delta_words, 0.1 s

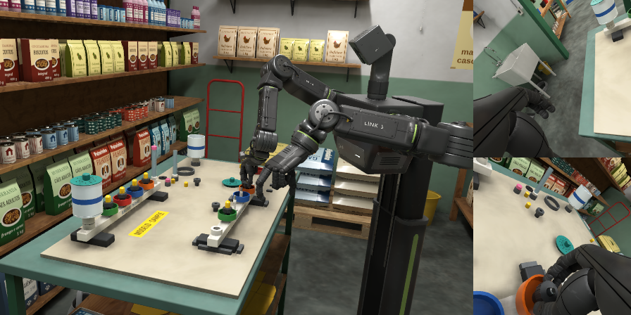R 62 494 1398, 0 100 -1, -37 0 93, 25, tips 14 18 104, 19 55 106, 5 56 106, -8 35 48, -18 34 43. L 109 334 882, 0 100 0, 91 0 42, 69, tips 13 2 105, 20 -80 105, 5 -80 105, -8 -33 55, -18 -33 50. Base. Camera 598, 1 28 96, 100 -5 0

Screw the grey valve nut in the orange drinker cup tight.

R right 0 ccw 38 open 13t500494500i500509500m500508499r500500501l501500503 L right 0 close 1t500499500i500500500m500500500r500499499l500500500 B500500500
